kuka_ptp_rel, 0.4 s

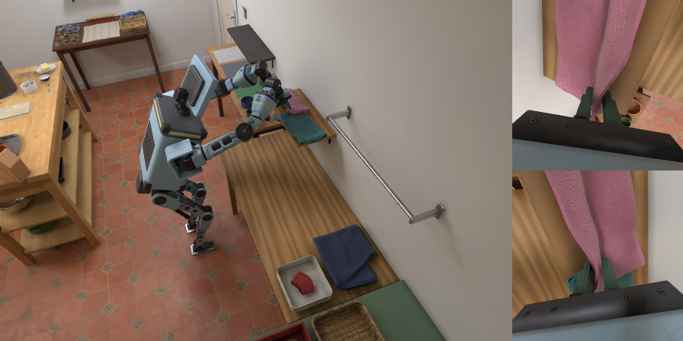R joints 127 1 -51 45 50 -101 -57, 709 -92 1163, 45 1 -89, 89 0 45, 18. L joints 125 0 -46 45 44 -104 -59, 708 95 1156, 43 0 -90, -90 0 -43, 18. Torso joints 390. Base. Camera 50 -1559 2349, 20 65 -73, 94 -33 -4

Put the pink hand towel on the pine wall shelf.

R: PTP_REL {A1 -0.01, A2 0.87, A3 0.43, A4 2.76, A5 0.26, A6 -1.77, A7 1.19}
R: GRIP(50.5)
L: PTP_REL {A1 -0.26, A2 0.76, A3 0.21, A4 3.11, A5 0.12, A6 -1.95, A7 1.19}
L: GRIP(51.4)
